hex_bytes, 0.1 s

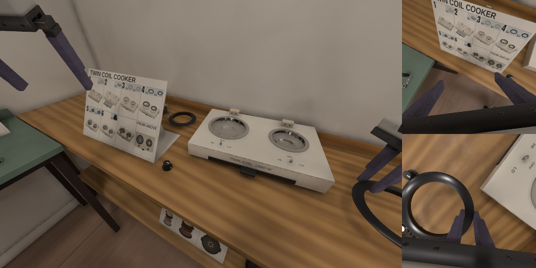R 445 336 229, 0 100 1, -10 -1 99, 22. L -337 112 338, -9 93 36, 99 4 13, 128. Base. Head 13 37. Camera 427, 0 61 80, 100 0 0

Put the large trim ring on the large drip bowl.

87385F730800800800FFF800800800800800800000800800800800800
